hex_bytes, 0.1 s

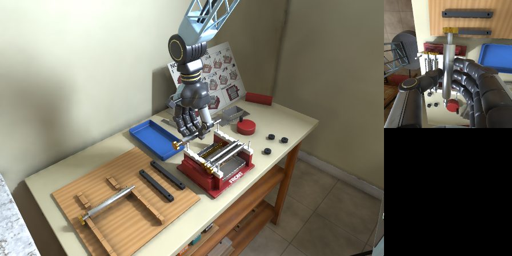R 1 512 689, 7 99 -9, -68 12 73, 19, tips 0 -22 175, 30 20 178, 0 20 178, -30 20 178. Base. Camera 697, -2 59 81, 100 3 0

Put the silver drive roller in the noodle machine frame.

72F7F68148507FD802F90800800800800800800800800800800800800800800800
